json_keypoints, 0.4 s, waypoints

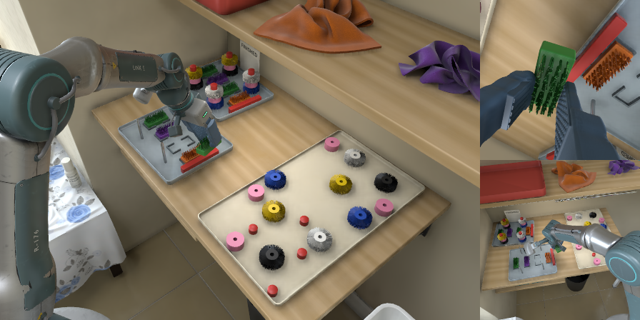R 565 277 111, 36 -1 -93, -29 95 -12, 25. Base. Camera 155 -412 816, 43 57 -70, 79 -61 -1
{"arm": {"points": [521.6, 277.8, 223.0, 571.7, 255.6, 113.9, 558.5, 298.7, 108.5]}, "base": [0.0, 0.0, 0.000]}

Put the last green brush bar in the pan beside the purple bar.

{"arm": {"points": [513.5, 427.6, 225.6, 554.9, 393.0, 116.9, 553.7, 428.7, 111.1]}, "base": [-0.1, 0.0, 0.000]}
